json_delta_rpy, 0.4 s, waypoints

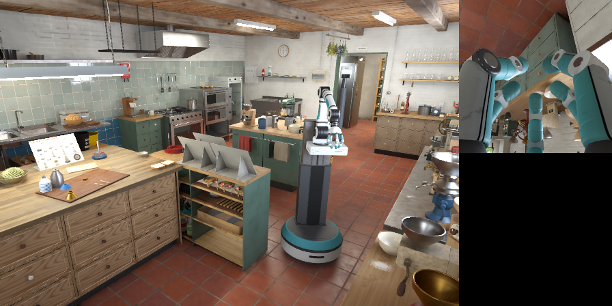R 508 1 358, 40 0 -92, 74 59 33, 37, tips 0 -27 147, 25 -9 147, 15 22 147, -16 21 147, -26 -8 147. Base. Camera 2708 -636 975, -95 -7 -30, -7 100 0

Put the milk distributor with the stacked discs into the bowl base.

{"arm": {"position": {"x": -0.7, "y": -0.4, "z": 0.3}, "rotation": {"roll": 0.1, "pitch": 0.3, "yaw": 0.4}, "thumb": {"thumb_x": 0.0, "thumb_y": 0.1, "thumb_z": 0.0}, "index": {"index_x": 0.1, "index_y": -0.1, "index_z": 0.2}, "middle": {"middle_x": 0.3, "middle_y": 0.2, "middle_z": 0.1}, "ring": {"ring_x": -0.3, "ring_y": 0.4, "ring_z": 0.6}, "little": {"little_x": -0.1, "little_y": -0.1, "little_z": 0.3}}, "base": {"forward": 104.8, "left": 8.5, "turn_left": -8.4}}
